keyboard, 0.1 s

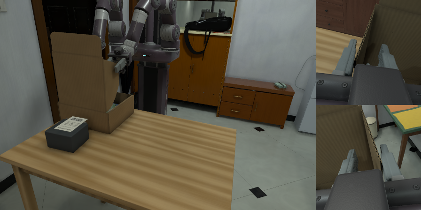R -409 229 960, -43 27 -86, -89 -1 45, 44. L -188 226 875, -25 25 -94, -97 1 26, 43. Base. Camera 510, 2 41 91, 100 -4 0

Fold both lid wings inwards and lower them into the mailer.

R> x3 L> x3
